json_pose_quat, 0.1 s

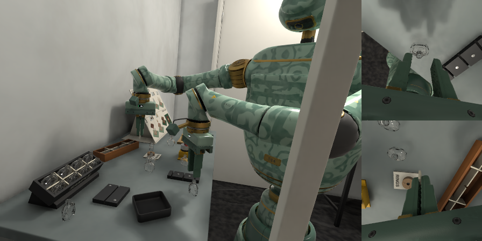R 467 -373 123, 0 0 -100, 89 -45 0, 2. L 417 -86 79, -1 0 -100, -25 -97 0, 30. Base. Camera 774 332 343, -56 -80 -21, -82 56 8
{"right": {"position": [0.467, -0.373, 0.123], "rotation": [0.001, 0.852, 0.523, 0.000], "gripper": 0.002}, "left": {"position": [0.417, -0.086, 0.079], "rotation": [0.002, -0.992, 0.126, 0.003], "gripper": 0.030}, "base": [0.000, 0.000, 0.000]}

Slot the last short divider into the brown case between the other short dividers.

{"right": {"position": [0.474, -0.391, 0.123], "rotation": [0.001, 0.935, 0.355, 0.000], "gripper": 0.000}}
